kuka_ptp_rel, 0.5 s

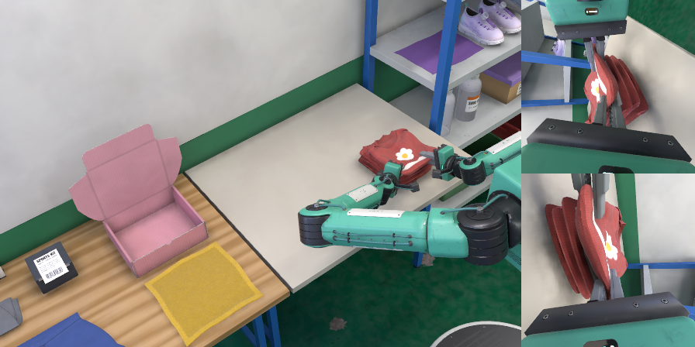R joints 58 36 -97 114 -18 -76 7, 608 -99 869, 94 7 -34, 34 3 94, 8. L joints 73 39 -108 103 -31 -10 14, 603 12 867, 46 -80 -37, -19 32 -93, 7. Torso joints 647. Base. Camera -458 1025 2243, 66 -31 -69, -50 -86 -9

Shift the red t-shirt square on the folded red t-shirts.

R: PTP_REL {A1 0.29, A2 0.00, A3 0.25, A4 0.09, A5 0.55, A6 0.03, A7 -0.34}
R: GRIP(44.5)
L: PTP_REL {A1 0.48, A2 -0.13, A3 -0.21, A4 0.06, A5 0.37, A6 -0.07, A7 0.10}
L: GRIP(12.5)
